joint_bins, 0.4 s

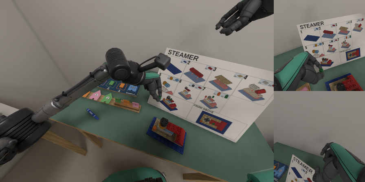R joints 120 85 -72 108 90 -78 61, 517 -349 348, 21 45 -87, 91 -42 0, 25, tips 16 19 106, 16 75 107, 6 43 74, -10 40 66, -22 39 60. L joints 70 18 -58 116 58 -77 57, 407 -141 148, -29 -38 -87, -82 57 3, 3, tips 15 -34 124, 16 -59 126, 7 -45 63, -10 -43 56, -22 -42 51. Torso joints 170. Base. Head -8 34. Camera 183 -12 432, 68 -11 -73, -13 -99 3

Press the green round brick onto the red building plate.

128 128 128 128 128 128 128 66 128 128 128 128 128 128 128 128 128 128 128 128 128 128 128 117 116 110 148 129 134 114 0 128 128 128 128 128 128 128 128 128 128 128 128 128 128 128 128 128 128 128 128 128
